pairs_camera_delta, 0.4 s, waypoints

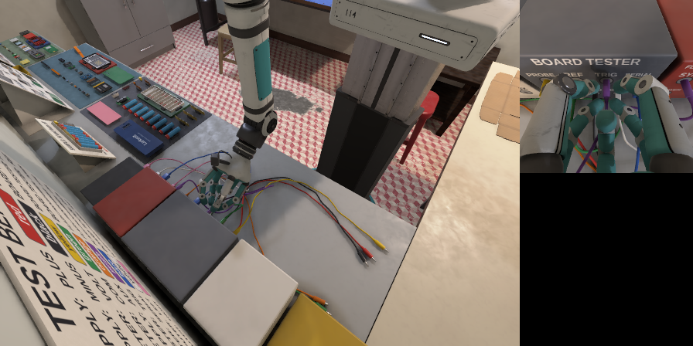R -120 82 651, -48 87 11, -14 -20 97, 25, tips 0 -29 147, 27 -9 146, 7 10 147, 12 -17 93, -11 -3 146. Base. Camera 669, -3 -60 -80

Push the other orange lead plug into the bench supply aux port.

position x=+21 y=-21 z=-11 rotation rx=+0.0 ry=-0.3 rz=-0.4 thumb thumb_x=+0 thumb_y=+0 thumb_z=+0 index index_x=+0 index_y=+0 index_z=+0 middle middle_x=+0 middle_y=+0 middle_z=+0 ring ring_x=+0 ring_y=+0 ring_z=+0 little little_x=+0 little_y=+0 little_z=+0 | base forward=+0 left=+0 turn_left=+0.0
